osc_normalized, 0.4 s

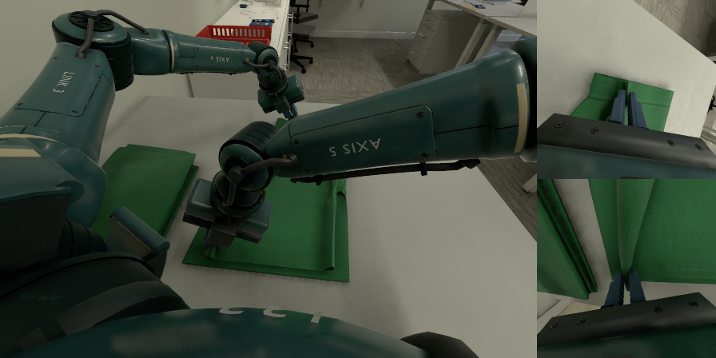R 214 241 817, -18 32 -93, 45 -81 -37, 11. L 639 337 817, 48 -19 -86, 44 -79 42, 7. Base. Head 35 45. Camera 96 47 1176, 58 40 -71, 57 -82 0

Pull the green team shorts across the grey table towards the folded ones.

[-0.012, -0.003, -0.007, 0.023, 0.015, 0.013, 0.88, -0.006, 0.007, -0.007, -0.034, -0.023, 0.013, 0.87, 0.000, 0.000, 0.000, 0.000, 0.000]
